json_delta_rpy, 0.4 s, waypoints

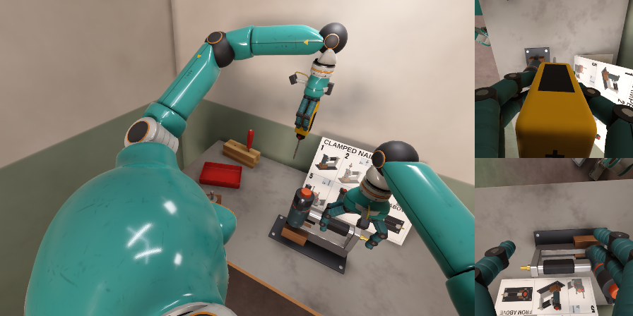R 449 -103 282, -1 0 -100, -63 78 0, 92, tips 0 -55 145, 12 54 147, -12 54 147. L 495 199 429, -1 1 -100, 83 55 0, 36, tips 0 28 145, 12 -25 147, -12 -25 147. Base. Camera 29 -291 754, 35 71 -61, 92 -38 8

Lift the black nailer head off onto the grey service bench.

{"right": {"position": {"x": 13.4, "y": 89.3, "z": -8.0}, "rotation": {"roll": 0.0, "pitch": -0.1, "yaw": 0.0}, "thumb": {"thumb_x": 0.0, "thumb_y": 0.2, "thumb_z": 0.0}, "index": {"index_x": 0.0, "index_y": 0.4, "index_z": 0.0}, "middle": {"middle_x": 0.0, "middle_y": 0.4, "middle_z": 0.0}}, "left": {"position": {"x": -16.6, "y": 95.7, "z": 21.1}, "rotation": {"roll": 0.1, "pitch": 0.2, "yaw": 0.0}, "grip": 0.16, "thumb": {"thumb_x": 0.0, "thumb_y": -23.5, "thumb_z": -8.1}, "index": {"index_x": 0.0, "index_y": 18.7, "index_z": -5.8}, "middle": {"middle_x": 0.0, "middle_y": 18.8, "middle_z": -5.8}}, "base": {"forward": -0.1, "left": -0.1, "turn_left": 0.0}}
